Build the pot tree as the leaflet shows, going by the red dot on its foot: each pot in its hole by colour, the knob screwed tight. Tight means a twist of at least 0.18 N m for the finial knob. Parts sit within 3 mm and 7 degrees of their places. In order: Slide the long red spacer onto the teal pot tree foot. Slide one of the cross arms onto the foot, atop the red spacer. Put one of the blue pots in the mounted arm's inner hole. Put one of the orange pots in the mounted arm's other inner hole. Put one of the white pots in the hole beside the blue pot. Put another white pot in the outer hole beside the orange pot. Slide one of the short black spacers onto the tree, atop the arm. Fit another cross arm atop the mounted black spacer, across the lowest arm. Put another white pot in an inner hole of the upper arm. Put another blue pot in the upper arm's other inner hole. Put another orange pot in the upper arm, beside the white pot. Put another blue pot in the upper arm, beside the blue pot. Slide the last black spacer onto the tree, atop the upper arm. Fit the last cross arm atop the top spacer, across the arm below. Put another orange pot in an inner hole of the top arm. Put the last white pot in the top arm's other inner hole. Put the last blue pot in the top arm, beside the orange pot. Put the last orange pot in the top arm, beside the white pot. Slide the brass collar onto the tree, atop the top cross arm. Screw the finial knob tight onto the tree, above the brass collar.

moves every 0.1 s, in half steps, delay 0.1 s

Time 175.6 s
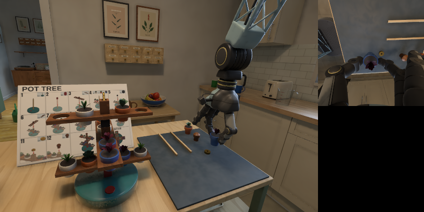C517 R554562382499600504470496595038t500467675i530608670m500528678r470608670e572400316

R422426478500496500500i500499500r500495503
R424426480
R424426480499496499500
R421426480i500495503r500498501
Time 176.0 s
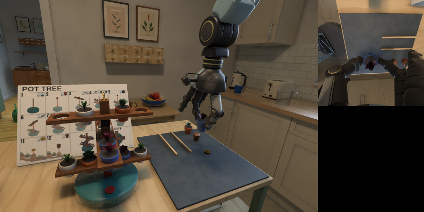C517 R538546377499600505467495594038t500467675i530607671m500528678r470604673e571394304

R418428480497496500500i500493504r500498501
R419430478499496501500
R417432478500496500500r500498501
R412438477i500497501r500498501
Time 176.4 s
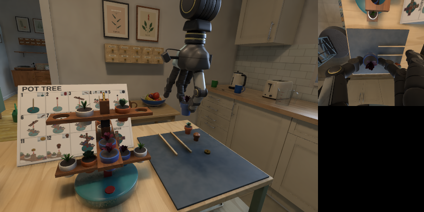C517 R521530372498600504465496594038t500467675i530601674m500528678r470602674e571392296

R407446477500498500500
R403460475499496501500
R400476473i500497501r500498501
R410500474
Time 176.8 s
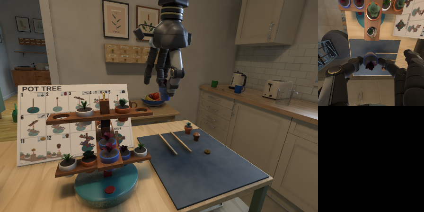C517 R502519367498600504463496593038t500467675i530598675m500528678r470600674e566393293

R428520481
R458534491
R482536498
R493528501
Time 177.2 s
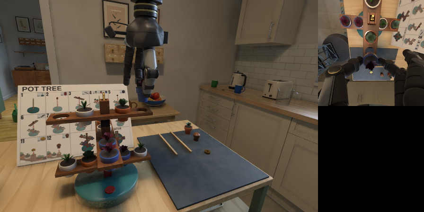C517 R489523363499600504463496593038t500467675i530596676m500528678r470599675e559397295

R499518501
R500510503
hold
hold
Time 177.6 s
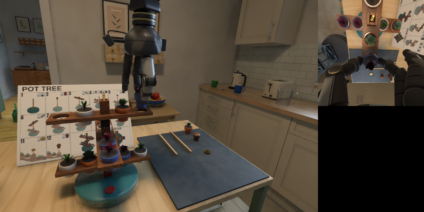C517 R489526363498600504463496593038t500467675i530596676m500528678r470599675e558397295

hold
R499516501t500507498i500499501m500489497r500499500
R500530500497500500500t500506499m500490498
R499540501m500491498r500499500
R499538504t500505499i500500499m500492498r500498501
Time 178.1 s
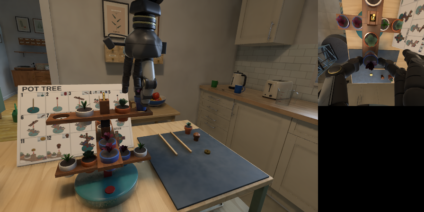C517 R489530363498600503462497593038t500467676i530595676m500528678r470598675e557398297

R497528506i500502499r500499500
R497518506t500505499i500504498m500493498r500501499
R497510506i500505498r500504498
Rt500504499i500504498r500505498
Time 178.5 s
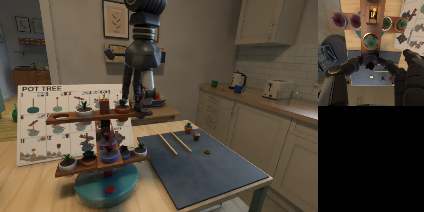C517 R489535363498600502463497593039t500467676i530597675m500529678r470597675e555400298

R499508501i500504498r500504498
R499510501i500504498m500494498r500503498
hold
Rm500494499r500502499
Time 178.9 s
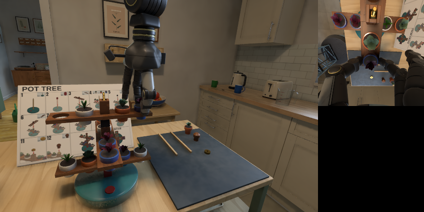C517 R489535363498600502463497593039t500467675i530603673m500529678r470602672e555400298

Ri500502499r500502499
hold
R497504503
hold
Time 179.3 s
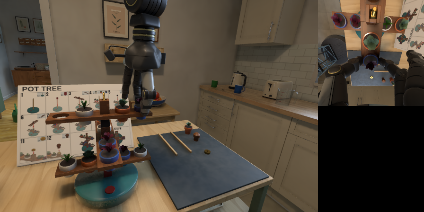C517 R489535363498600502463497593039t500467675i530604672m500529678r470604672e555400298

hold
hold
R497504503
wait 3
Ri500501499
R500506503t500502500m500497499
R500508503500500503500t500499500i500499500m500501500
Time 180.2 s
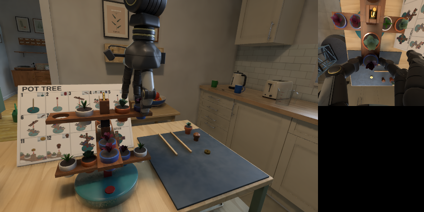C517 R489535363498600502463497593039t500467675i530604672m500529678r470604672e555400298

R499508504499500504500i500500501
Rt500499500m500501500
R499504504t500499500m500501500
R499496501t500498500m500502500
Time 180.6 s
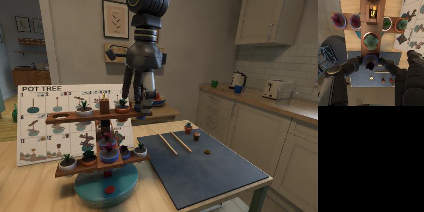C517 R489535363497600502463497593042t500465675i530605672m500530678r470604672e556400299

R501474504t500494500i500501498m500506500r500503499
R506454514t500490501i500510492m500510500r500511493
R522450540t500490501i500514490m500510500r500515490
R542462568t500494500i500515489r500514490
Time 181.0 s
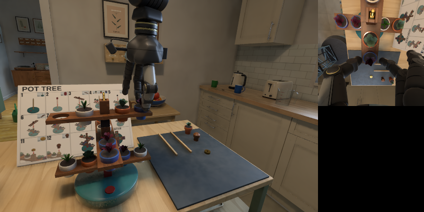C517 R490528365496600502462497593055t500459676i530609668m500537679r470610668e560397298

R556486588500498500500i500511492r500510492
R559504594i500507494r500506495
R559522591499498499500
R558534589500496497500i500502498r500504496
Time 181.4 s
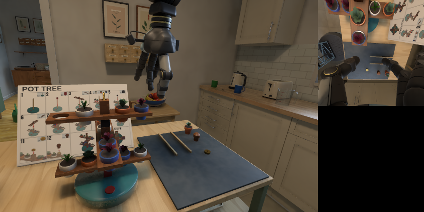C517 R502525382496600502461497592063t500455676i530623659m500542678r470622660e563399306

R556542588r500502498
R555548587501498499500
R555550587503498500500r500503497
R553554585501496499500
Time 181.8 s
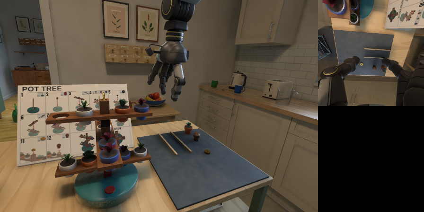C517 R514534400497600502459497591064t500455676i530625657m500542678r470622659e563405318

R553556582
R552558581501498499500
R552558581503498500500
R552558581503498500500
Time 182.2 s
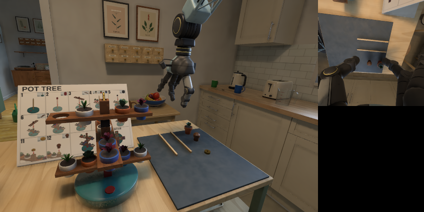C517 R526545416498600502457498590064t500455676i530625657m500542678r470622659e564414332

R549560581503498500500
R548564579501496499500
R548566577
R548568574
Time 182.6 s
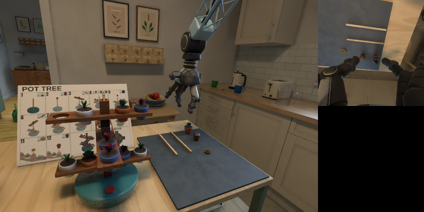C517 R537557433499600502455498589064t500455676i530625657m500542678r470622659e566425346

R541566561
R528562545
R514552526
R506542514
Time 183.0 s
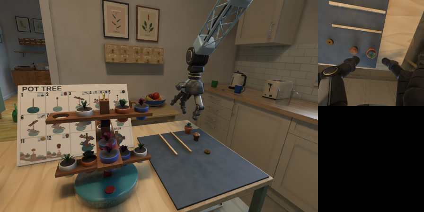C517 R545570444498600502455498589064t500455676i530625657m500542678r470622659e568435355

R500530506
R499520501
R499510501
hold
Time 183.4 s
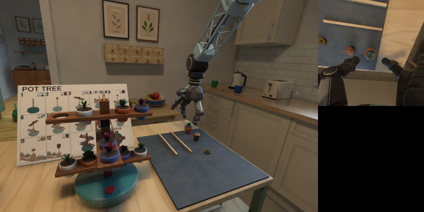C517 R545575444498600503455497589064t500455676i530625657m500542678r470622659e568437357

hold
R497528503503498500500t500503500m500496499r500503497
R496550501t500505500m500495499
R497562500m500495500
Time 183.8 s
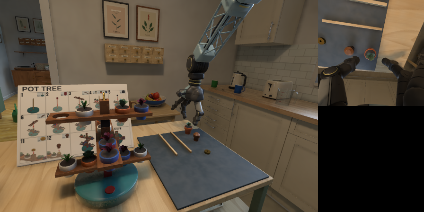C517 R545578444498600504454496589061t500456676i530625657m500540678r470622660e567439358

R497554503t500505500m500496500r500503497
R500538503t500505500m500496500
R500522503t500505500m500495500
R499512501t500505500m500495500
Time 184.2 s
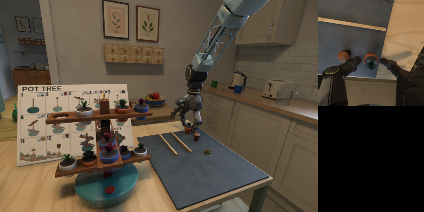C517 R545587444498600504454496589051t500461676i530625657m500535678r470621660e566443360

Rt500505500m500495500
R497504503t500505500m500495500
Rt500505500m500495500
R499500504t500501500m500499500
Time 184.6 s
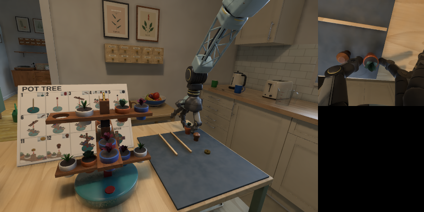C517 R545588444498600504454496589041t500466676i530625657m500530678r470621661e566444361

R500496503t500504499i500497503m500494498r500502498
R499486501t500507498i500493506m500488497r500498502
R497472500t500508498i500493506m500487496r500494505e506458475
R489450494t500509497i500492506m500486496r500492506e503444463
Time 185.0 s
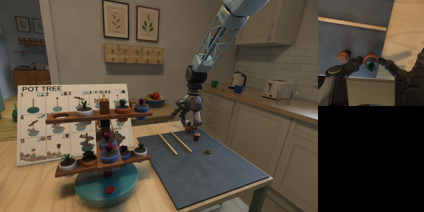C517 R545585444498600504454496589039t500467676i530621660m500529678r470619662e566441359

R477434486i500492506r500492506
R459426470t500509498i500492506r500494504
R442430453i500492505r500495504
R428436442i500492505r500495503
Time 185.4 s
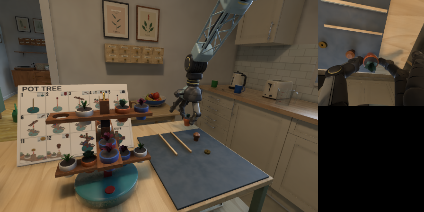C517 R539571439498600504454495589038t500467675i530612667m500529678r470610669e564431350

R425442439499502499500i500492505r500495503
R427446437i500492505
R427448437497502500500i500492504r500496502
R427446435
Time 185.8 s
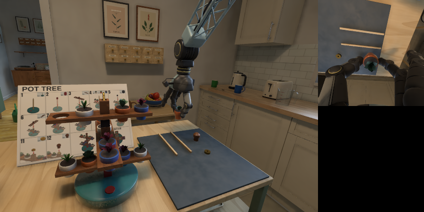C517 R522557424498600504455495589038t500467676i530601674m500529678r470604672e558422338

R428444433499502499500r500496502
R430444435500502500500i500496501r500496502
R430444435
R432444435497502500500
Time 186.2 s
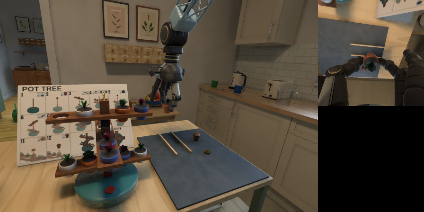C517 R509546412498600505457495590038t500467676i530596676m500529678r470600674e555414325

R431442433r500497501
R431442433499502499500
R431444433
R430444432500502500500r500497501
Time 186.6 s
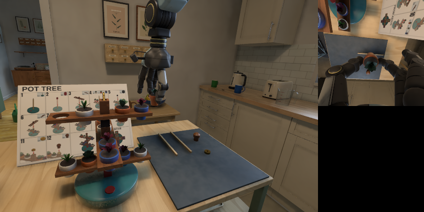C517 R495533397499600504458495591038t500467676i530594676m500529678r470597675e552408314

R431448430497502500500
R430448429497502500500
R430452429499502499500
R427456429500502500500
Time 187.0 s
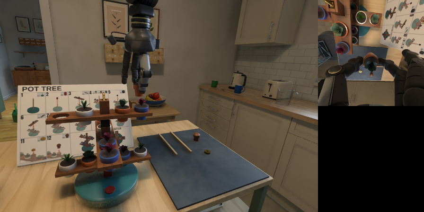C517 R479520380499600504459496591038t500467676i530594676m500529678r470594676e550405304

R425460428e499478439
R424468426499502501500
R421478423
R421488423499502499500
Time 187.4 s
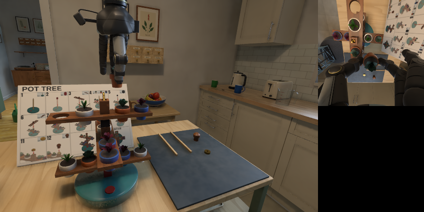C517 R465513366498600504461496592038t500467676i530594676m500529678r470594676e546404296

R420498422499502499500
R418514423
R423528428
R438544443
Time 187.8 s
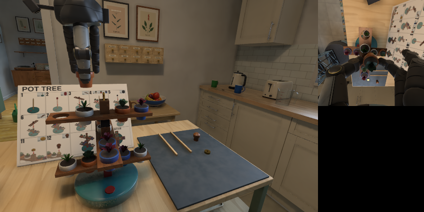C517 R449513350499600504462496592038t500467676i530594676m500529678r470594676e538408291

R456552462
R476550481
R492542494
R499530501
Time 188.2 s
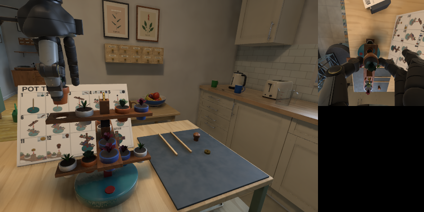C517 R441524342499600504462496592038t500467676i530594676m500529678r470594676e533412290

R499518504
R497510503
hold
hold
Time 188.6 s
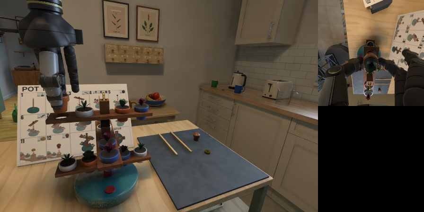C517 R441526342499600504462496592038t500467676i530594676m500529678r470594676e532413290

R500502503
hold
hold
R496518504m500488497
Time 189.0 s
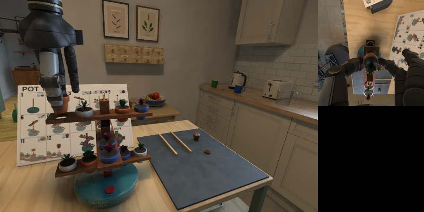C517 R441526342499600504462496592038t500467676i530594676m500529678r470594676e532413290

R493534507t500507498m500490497
R494542506t500506499m500491498
R499538501i500501500m500492498r500501500
R501528496t500505499i500502499m500493499r500502499
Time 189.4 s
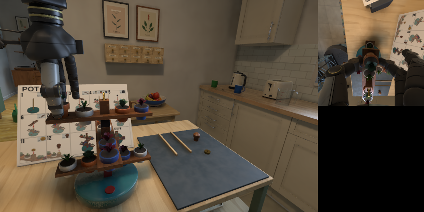C517 R441533343499600503462496592039t500467676i530594676m500529678r470595676e530415291

R500518497i500504499r500503499
Ri500504498r500504498
R499506501t500504499i500506498m500494499r500506497
R497508503i500505497r500506497
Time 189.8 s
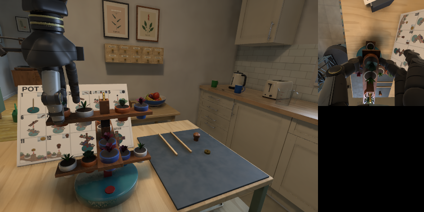C517 R441535342499600504462496592039t500467676i530599674m500530678r470599674e530416291

R499510504i500505498r500505497
R499510504500502500500i500503498
hold
R499508501
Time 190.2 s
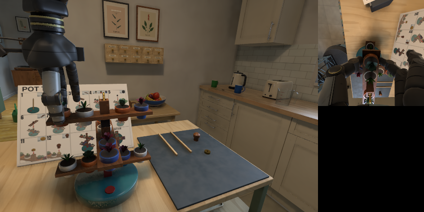C517 R441535342498600504462495593039t500467676i530604672m500530678r470603672e529416291

hold
Ri500501499r500502499
Rt500495503i500504498m500503502r500505498
Rt500474506i500511494m500524505r500511494
Rt500457505i500516489m500544505r500515490
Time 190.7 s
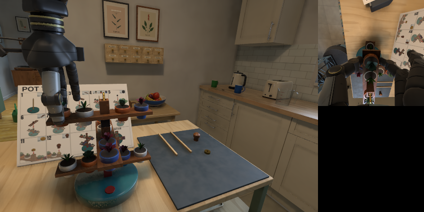C517 R441535342498600504462496593051t500461679i530609669m500536681r470610669e529416291

Rt500450499i500514489m500547501r500512491
Rt500462495i500509492m500535495
Rt500476494i500509492m500522494r500506495
Rr500504496
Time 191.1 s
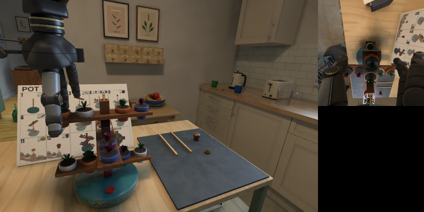C517 R441536342499600504462496593148t500413678i530620661m500584680r470622660e529416291

Rt500495498i500505496
R500500503t500499498m500500499
R504482504t500503499m500495500
R514462509t500507499m500492500
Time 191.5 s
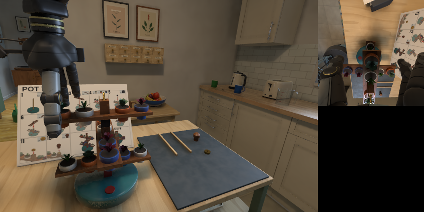C517 R441534342499600504462496593152t500411676i530624657m500588678r470620661e530415291

R541458519t500509500m500490500
R568468531500498500500t500510500m500490500
R583478539t500509500m500490500
R586488541499496499500t500508499m500490499
